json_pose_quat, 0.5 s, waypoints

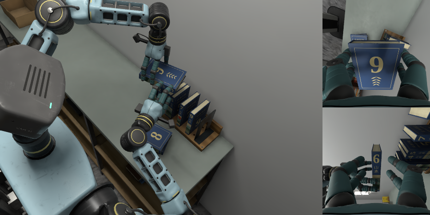R 485 21 1087, 94 35 0, 0 0 -100, 50, tips 19 -33 131, 19 33 131, -19 33 131, -19 -33 131. L 530 121 1098, 0 0 -100, 94 34 0, 99, tips 19 57 132, 19 -58 132, -19 -58 133, -19 57 132. Base. Camera 34 -370 1748, 47 41 -78, 72 -69 7
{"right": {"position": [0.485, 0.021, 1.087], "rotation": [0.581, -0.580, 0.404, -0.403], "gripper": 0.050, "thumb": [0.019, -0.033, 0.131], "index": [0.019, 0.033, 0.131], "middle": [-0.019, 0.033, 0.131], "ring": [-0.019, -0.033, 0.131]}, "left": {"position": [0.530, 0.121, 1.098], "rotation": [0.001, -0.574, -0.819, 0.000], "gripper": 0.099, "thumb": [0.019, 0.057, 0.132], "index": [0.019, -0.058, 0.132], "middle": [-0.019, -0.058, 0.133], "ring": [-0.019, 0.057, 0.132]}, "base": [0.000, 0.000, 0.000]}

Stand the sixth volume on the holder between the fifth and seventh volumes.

{"right": {"position": [0.515, 0.032, 1.089], "rotation": [0.581, -0.580, 0.403, -0.403]}, "left": {"position": [0.530, 0.121, 1.099], "rotation": [0.004, -0.579, -0.816, 0.000], "gripper": 0.085, "thumb": [0.019, 0.024, 0.134], "index": [0.019, -0.003, 0.128], "middle": [-0.019, -0.004, 0.130], "ring": [-0.019, 0.003, 0.127]}}
